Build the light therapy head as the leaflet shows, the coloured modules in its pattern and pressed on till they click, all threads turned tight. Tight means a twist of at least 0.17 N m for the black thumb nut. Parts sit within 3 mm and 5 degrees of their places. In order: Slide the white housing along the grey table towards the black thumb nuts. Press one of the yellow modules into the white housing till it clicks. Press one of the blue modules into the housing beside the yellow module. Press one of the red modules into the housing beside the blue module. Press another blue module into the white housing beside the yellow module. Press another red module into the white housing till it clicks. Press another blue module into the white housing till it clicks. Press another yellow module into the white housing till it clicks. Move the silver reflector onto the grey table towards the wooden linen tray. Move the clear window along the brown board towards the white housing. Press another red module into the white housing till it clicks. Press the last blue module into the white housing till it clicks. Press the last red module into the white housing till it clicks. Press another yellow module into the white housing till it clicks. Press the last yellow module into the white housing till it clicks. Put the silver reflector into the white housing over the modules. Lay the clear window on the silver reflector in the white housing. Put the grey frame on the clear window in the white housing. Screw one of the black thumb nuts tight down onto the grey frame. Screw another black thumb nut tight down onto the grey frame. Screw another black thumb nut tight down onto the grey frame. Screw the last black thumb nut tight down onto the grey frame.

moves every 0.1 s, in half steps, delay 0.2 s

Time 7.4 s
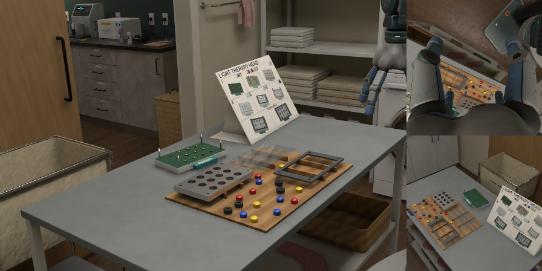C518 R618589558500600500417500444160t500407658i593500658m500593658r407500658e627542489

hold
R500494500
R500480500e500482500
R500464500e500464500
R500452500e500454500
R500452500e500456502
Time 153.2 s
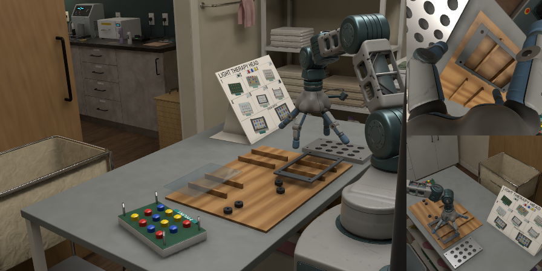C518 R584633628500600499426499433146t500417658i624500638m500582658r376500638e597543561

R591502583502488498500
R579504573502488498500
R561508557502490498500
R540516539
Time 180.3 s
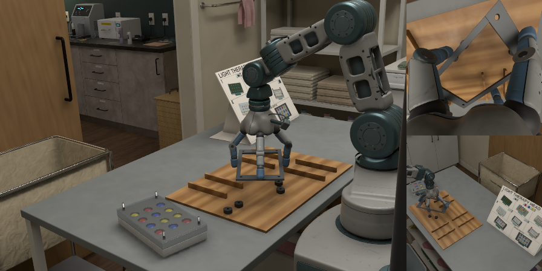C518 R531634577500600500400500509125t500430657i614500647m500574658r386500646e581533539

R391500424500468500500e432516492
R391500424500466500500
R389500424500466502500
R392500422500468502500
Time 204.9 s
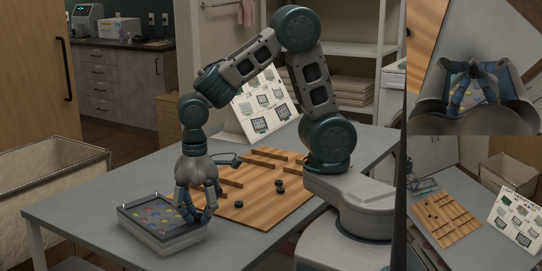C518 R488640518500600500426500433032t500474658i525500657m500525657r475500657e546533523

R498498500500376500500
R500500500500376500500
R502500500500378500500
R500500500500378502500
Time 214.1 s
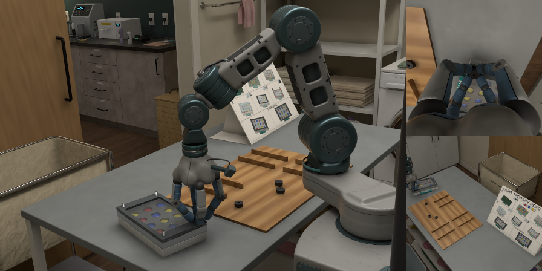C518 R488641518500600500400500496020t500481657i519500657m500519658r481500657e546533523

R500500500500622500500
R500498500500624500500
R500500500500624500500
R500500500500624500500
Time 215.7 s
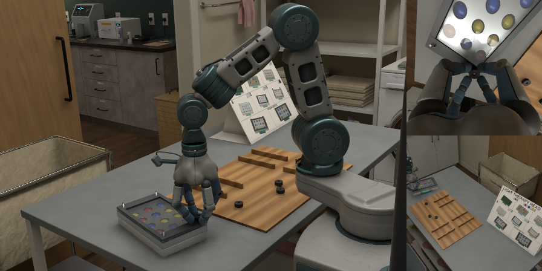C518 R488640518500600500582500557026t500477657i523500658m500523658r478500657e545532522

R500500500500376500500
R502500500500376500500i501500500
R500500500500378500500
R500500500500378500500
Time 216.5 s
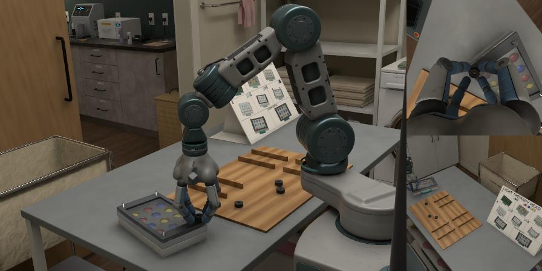C518 R488640518500600500425500567032t500475657i525500657m500526658r475500657e546532523

R500500500500376500500
R500500500500376498500
R500500500500378498500
R500500500500378500500
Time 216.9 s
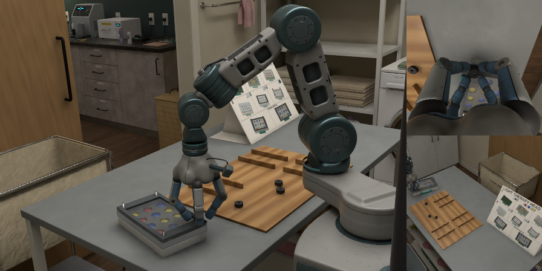C518 R488640518500600500401500483032t500475657i526500657m500526658r475500657e547533523

R500500500500378502500
R500500500500376502500
R500500500500376500500
R500500500502378500500
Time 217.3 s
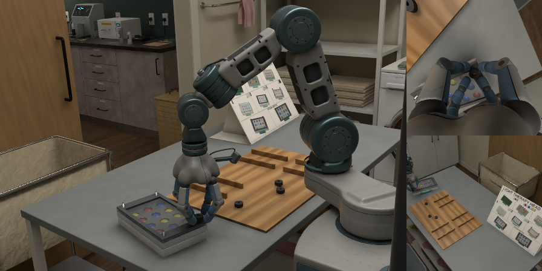C518 R488640518500600500451500413032t500475657i526500657m500526658r475500657e547533524

R500500500502378500500
R500500500500376500500e505508505
R500500500500376500500
R502500500500378500500
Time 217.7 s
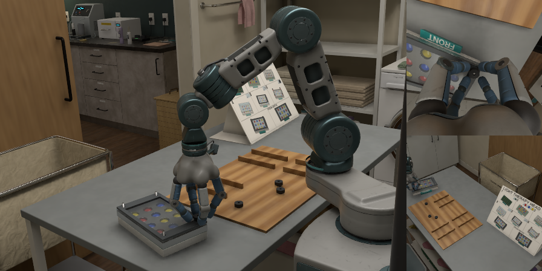C518 R488640518500600500538500408032t500475657i526500657m500526658r475500657e547533524

R500500500500378500500
R498502500500396500500t500505500i495500500m500494499r505500500
R500504500500432502500
R500502500500464502500t500505500i495500500m500494500r505500500
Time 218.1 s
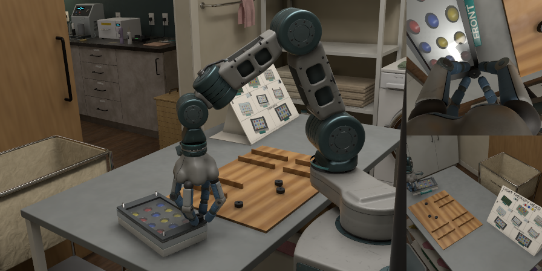C518 R488640518500600500596500471032t500475657i525500657m500526658r475500657e547535524

Rt500505500i495500500m500495500r505500500
Rt500505500i495500500m500495500r505500500
Rt500501499i499500499m500498499r502500499
Rt500504497i493500496m500492496r507500496
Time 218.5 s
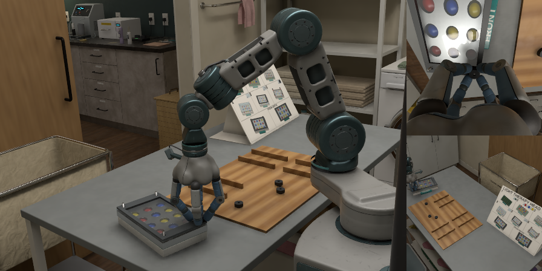C518 R488641518500600500600500494020t500481658i520500658m500520658r480500658e547535524

R500502500500508500500t500509495i486500492m500485492r514500492
R500500500500546500500t500516492i476500487m500476486r524500486
R500500500500588500500t500521488i469500480m500468479r532500479
R500500500500610500500i469500480m500468479
R500498500500614500500
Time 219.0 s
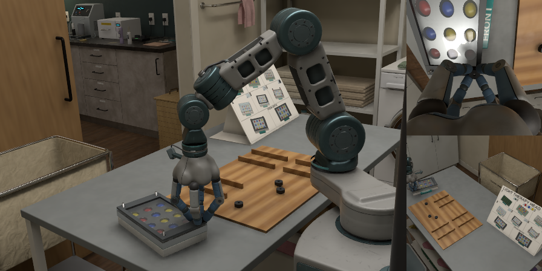C518 R488641518500600500598500481018t500482657i518500657m500518657r482500657e547535524

R500498500500614500500
R500498500500614500500
R500498500500614500500
R500498500500614500500
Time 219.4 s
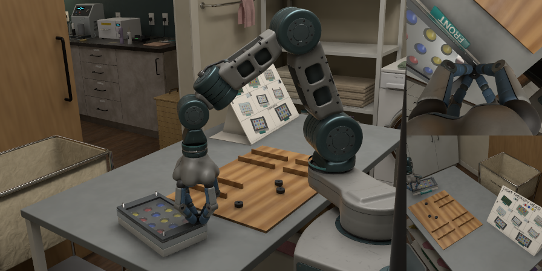C518 R488641518500600500554500416017t500482656i518500657m500518657r482500657e547534524

R500498500500614500500
R500498500500612500500
R500498500498612500500e499504504
R500498500498614500500
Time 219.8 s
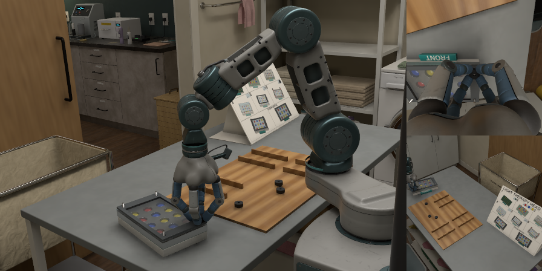C518 R488641518500600500474500403017t500482656i518500657m500518657r482500657e547533524

R500498500500614500500
R500498500500614498500
R500498502500614500500
R500498502500614500500
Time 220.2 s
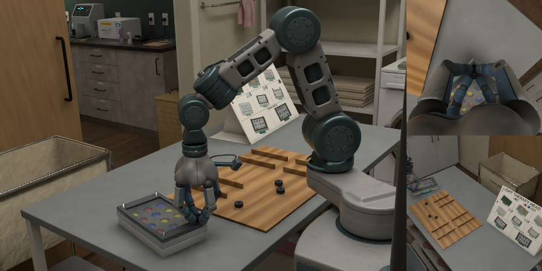C518 R488641518500600500412500453017t500482656i518500657m500518657r482500657e546534524

R500498500500616500500
R500498500500616500500
R500498500500614500500
R500498500500614500500
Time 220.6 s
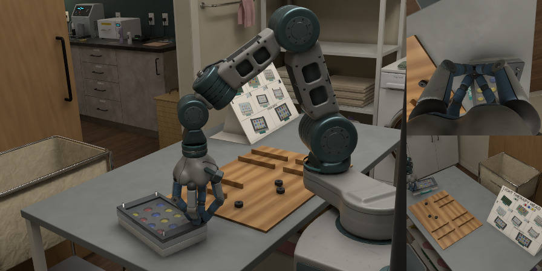C518 R488641518500600500406500534017t500482656i518500657m500518657r482500657e546533523

R500498500500616500500
R500498500500608500500e504502503
R500498500500570500500
hold
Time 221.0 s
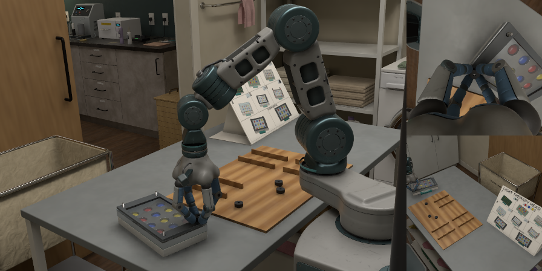C518 R488641518500600500461500592017t500482656i518500657m500518657r482500657e545532522

R500498502500508500500
hold
hold
Rt500511495i483500491m500483491r517500491
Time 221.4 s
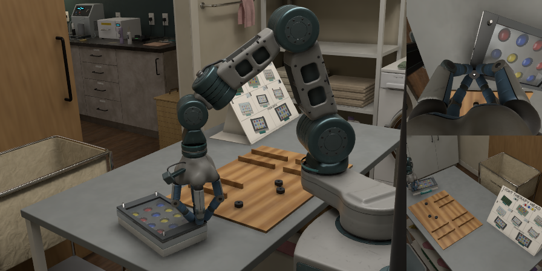C518 R488641518500600500489500599017t500482656i518500657m500518657r482500657e546533523

Rt500501500i499500500m500501500r499500500
Rt500498500i502500500m500502500r498500500
Rt500496500i504500500m500504500r496500500
R500498500t500494500i506500500m500506500r494500500
Rt500494500i506500500r494500500
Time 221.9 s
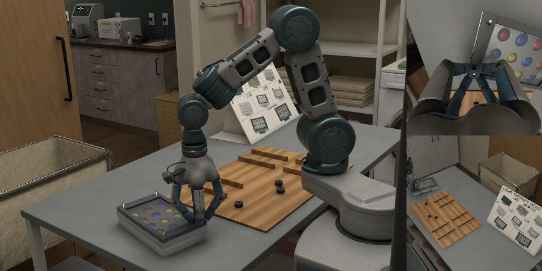C518 R488641518500600500490500600022t500480657i520500657m500520657r479500657e546533523

Ri504500500r496500500
Rt500499500
R505486505500496500500t500498500i503500500m500503500r498500500
R510462512500492500500r498500500
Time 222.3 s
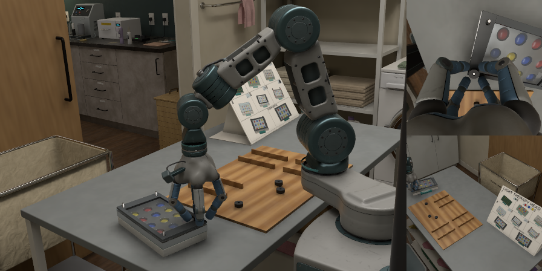C518 R488641518500600500491500600033t500473657i526500657m500526657r474500657e546533523

R528454537500488500500
R556466575500486500500
R576484602500486500500
R584494612500486500500
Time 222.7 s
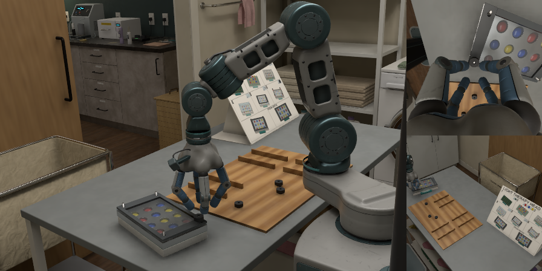C518 R492634524500600500484500599038t500472657i529500657m500528657r472500657e552531524

R577502605500486498500
R567508591500486498500
R551516570500488500500
R535524547
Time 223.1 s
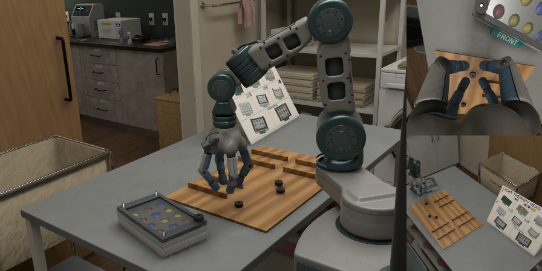C518 R509633546500600500474500597038t500472657i529500657m500528657r472500657e567530530

R520520526
R506510511
R502502502
hold
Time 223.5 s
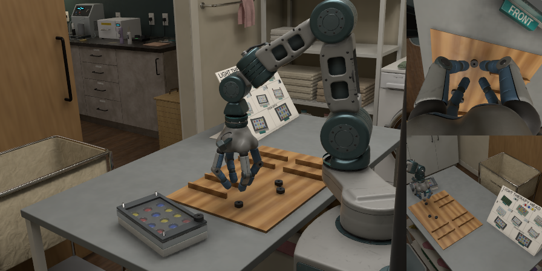C518 R515637555499600500470500595038t500472657i529500657m500528657r472500657e571531532

hold
R500528500
R500556502
R500564502
R500552500
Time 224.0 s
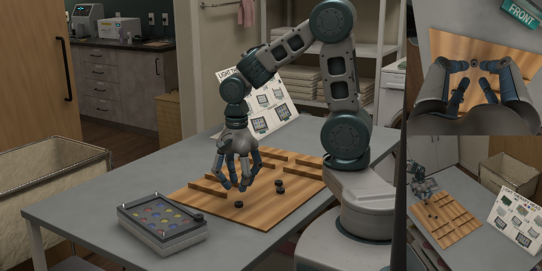C518 R515639555499600500470500596038t500472657i529500657m500528657r472500657e569531533

R502538498
R500526500t500504500i495500500m500495500r505500500
R498514500
Rt500504500m500495500r505500500
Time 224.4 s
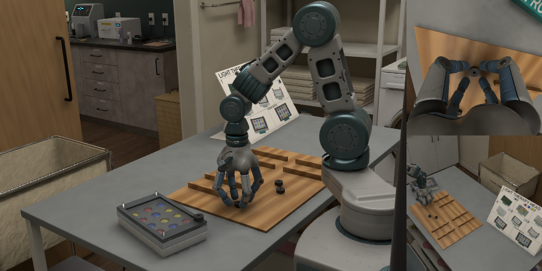C518 R516651555500600500470500596038t500472657i529500657m500528657r472500657e561533536

R500502498500500500500t500505500i495500500m500495500r505500500
Ri495500500m500495500r505500500
Rt500505500i495500500m500495500r505500500
Rt500505500i495500500m500495500r505500500
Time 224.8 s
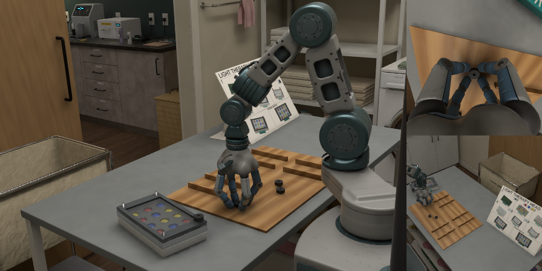C518 R515652555500600500471500596027t500477657i523500657m500523657r477500657e560533536

Rt500502500i499500500m500498500r501500500
Rt500503498i493500497m500493497r507500497
R500504500t500508496i487500493m500486493r513500493
R500500500500492500500t500511494i482500490m500481490r518500490
R500482500500458500500
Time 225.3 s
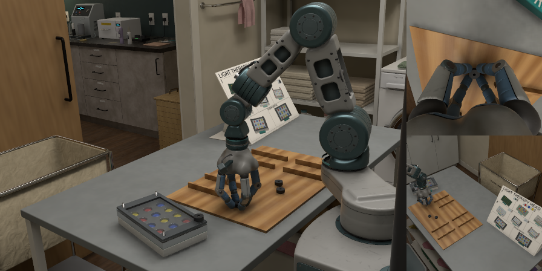C518 R515652555500600500471500596020t500481657i519500658m500519658r481500657e560533536

R498458500500420500500m500483491
R484438497500400500500
R465430494500396500500
R441436490500396498500
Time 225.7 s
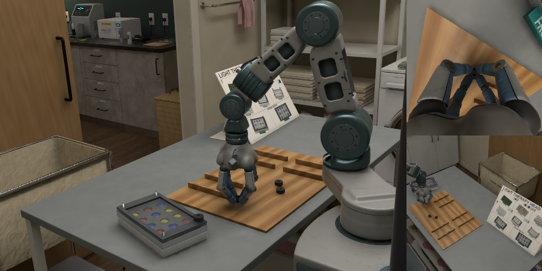C518 R515646555499600500437499577018t500482657i518500657m500518657r482500657e563532535

R425450487500396498500
R415464485500396498500
R411474485500396500500
R409482484500396500500
